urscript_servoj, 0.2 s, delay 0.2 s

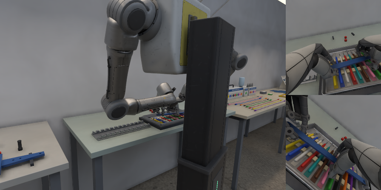R joints -35 68 -34 121 -24 -34 90, 276 -421 886, 0 4 -100, 100 -10 0, 17, tips 16 28 122, 18 74 124, 6 47 81, -11 43 71. L joints 28 -5 -97 94 -14 -81 114, 288 -285 925, -6 -42 -90, -100 10 2, 5, tips 16 -34 134, 17 -63 135, 7 -49 68, -11 -46 60. Torso joints 920. Base. Camera -341 658 1261, 63 -75 -18, -77 -64 2
servoj([-0.6156, 1.1908, -0.5875, 2.1061, -0.4248, -0.5914, 1.5706]) # right
rq_move(213) # right
set_thumb([0.016, 0.028, 0.122]) # right
set_index([0.018, 0.074, 0.124]) # right
set_middle([0.006, 0.047, 0.081]) # right
set_ring([-0.011, 0.043, 0.071]) # right
servoj([0.4937, -0.0946, -1.6965, 1.6480, -0.2457, -1.4214, 1.9924]) # left
rq_move(242) # left
set_thumb([0.016, -0.034, 0.134]) # left
set_index([0.017, -0.063, 0.135]) # left
set_middle([0.007, -0.049, 0.068]) # left
set_ring([-0.011, -0.046, 0.060]) # left
set_torso([0.920])
set_base([0.000, 0.000, 0.0000])

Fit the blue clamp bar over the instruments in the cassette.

servoj([-0.7048, 1.1440, -0.4630, 2.0589, -0.4748, -0.4008, 1.6306]) # right
set_middle([0.006, 0.047, 0.080]) # right
set_ring([-0.011, 0.043, 0.072]) # right
servoj([0.4943, -0.0946, -1.6958, 1.6484, -0.2447, -1.4216, 1.9898]) # left
rq_move(255) # left
set_thumb([0.017, -0.047, 0.130]) # left
set_index([0.020, -0.049, 0.131]) # left
